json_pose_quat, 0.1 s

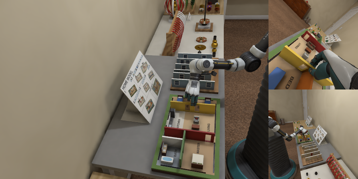R 551 -156 101, 15 7 -99, 50 85 13, 3, tips 17 38 124, 24 55 125, 7 56 125, -10 40 61, -21 39 55. Base. Camera 1051 784 1078, -13 -77 -62, -96 26 -12
{"arm": {"position": [0.551, -0.156, 0.101], "rotation": [0.064, 0.266, 0.960, 0.052], "gripper": 0.003, "thumb": [0.017, 0.038, 0.124], "index": [0.024, 0.055, 0.125], "middle": [0.007, 0.056, 0.125], "ring": [-0.010, 0.040, 0.061], "little": [-0.021, 0.039, 0.055]}, "base": [0.000, 0.000, 0.000]}

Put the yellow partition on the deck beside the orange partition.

{"arm": {"position": [0.549, -0.156, 0.095], "rotation": [0.068, 0.266, 0.960, 0.049], "gripper": 0.000, "thumb": [0.018, 0.058, 0.115], "index": [0.021, 0.045, 0.121], "middle": [0.006, 0.047, 0.120], "ring": [-0.010, 0.040, 0.060], "little": [-0.020, 0.039, 0.055]}}
